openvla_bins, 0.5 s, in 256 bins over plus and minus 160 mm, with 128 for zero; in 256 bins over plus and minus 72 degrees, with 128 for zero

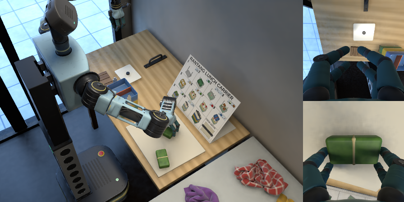R 89 149 1776, 0 62 78, -83 -44 35, 97, tips 19 -56 131, 19 58 131, -19 54 131, -19 -54 132. L -194 -433 1844, 0 62 78, 56 65 -52, 14, tips 19 15 131, 19 -15 131, -19 -15 131, -19 15 131. Base. Camera 2312, 0 -63 -78

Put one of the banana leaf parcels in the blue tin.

123 106 109 128 126 125 181 128 135 129 128 121 128 128 121 128 128 135 128 128 128 128 128 128 128 32 128 128 128 128 128 128 128 128 128 128 128 128 128 128 128
